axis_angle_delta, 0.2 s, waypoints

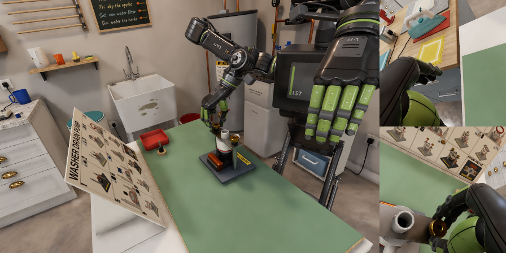R 417 -222 153, 0 1 -100, 77 -64 -1, 17, tips 16 29 124, 25 62 126, 5 59 125, -9 40 61, -21 40 55. L 527 93 304, 0 0 -100, -100 0 0, 96, tips 15 12 123, 21 -106 124, 4 -106 125, -13 -107 122, -28 -104 102. Base. Camera 911 131 496, -62 -61 -49, -64 76 -12

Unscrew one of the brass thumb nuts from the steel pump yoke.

right position: -0.1 0.1 0.2; rotation: 0.00 -0.02 1.00 28.5; gripper: 0.2; thumb: 0.2 1.7 -0.5; index: -0.3 -1.5 -0.5; middle: 0.0 -0.8 -0.4; ring: 0.0 0.0 -0.3; little: 0.0 0.0 -0.2
left position: 0.0 0.0 0.0; rotation: -0.19 -0.94 0.28 0.1
base: 0.0 0.0 0.0
